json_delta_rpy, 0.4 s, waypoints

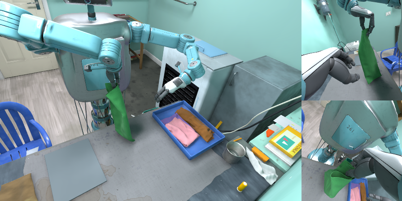R 352 -22 359, 12 5 -99, -91 41 -8, 0, tips 14 37 126, 21 51 126, 2 52 127. L 435 175 292, -31 -39 -87, -39 88 -26, 30, tips 15 -24 124, 21 -69 125, 4 -70 125. Base. Camera 945 -253 814, -62 46 -64, 53 84 9

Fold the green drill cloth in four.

{"right": {"position": {"x": 3.0, "y": 15.4, "z": 7.8}, "rotation": {"roll": -2.7, "pitch": -2.7, "yaw": 11.2}, "grip": 0.01, "thumb": {"thumb_x": 3.7, "thumb_y": 29.4, "thumb_z": -12.9}, "index": {"index_x": -1.3, "index_y": -17.0, "index_z": -7.8}, "middle": {"middle_x": 2.5, "middle_y": -11.8, "middle_z": -6.1}}, "left": {"position": {"x": 15.7, "y": -17.5, "z": 37.5}, "rotation": {"roll": 3.2, "pitch": 4.4, "yaw": -3.7}, "thumb": {"thumb_x": 0.2, "thumb_y": 0.5, "thumb_z": 0.0}, "index": {"index_x": 0.0, "index_y": -0.1, "index_z": 0.0}, "middle": {"middle_x": 0.0, "middle_y": -0.1, "middle_z": 0.0}}}
